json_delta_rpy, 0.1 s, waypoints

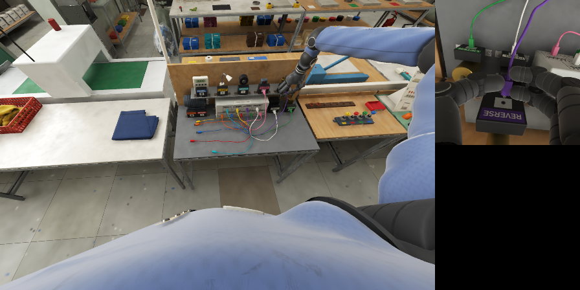R 914 -536 201, 12 1 -99, -10 99 0, 6, tips 0 -16 158, 15 12 159, -15 14 160. Base. Camera 127 -14 878, 52 -3 -85, -6 -100 -1

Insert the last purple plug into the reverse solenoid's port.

{"arm": {"position": {"x": 8.8, "y": 0.2, "z": -1.3}, "rotation": {"roll": -0.6, "pitch": -0.5, "yaw": 0.3}, "grip": 0.00, "thumb": {"thumb_x": 0.0, "thumb_y": 13.1, "thumb_z": -8.3}, "index": {"index_x": 0.0, "index_y": -9.9, "index_z": -5.2}, "middle": {"middle_x": 0.0, "middle_y": -13.0, "middle_z": -7.1}}}
